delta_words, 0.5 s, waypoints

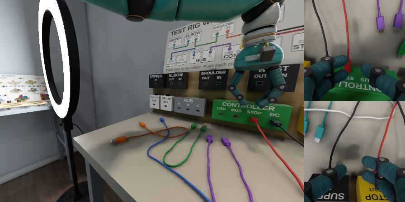R 435 52 148, 0 99 11, -88 -5 48, 21, tips 0 -20 145, 12 19 147, -12 18 147. L 286 47 286, 11 99 5, -81 6 58, 18, tips 0 18 145, 12 -17 146, -12 -17 146. Base. Head 23 9. Camera 171, 0 16 99, 100 0 0

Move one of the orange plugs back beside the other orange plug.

R left 189 up 1 away 18 cw 13 tipright 2 open 1t500499500i500501500m500501500 L left 184 away 81 ccw 35 tipleft 1 open 3t500501500i500500500m500498500 B500500500 E500500
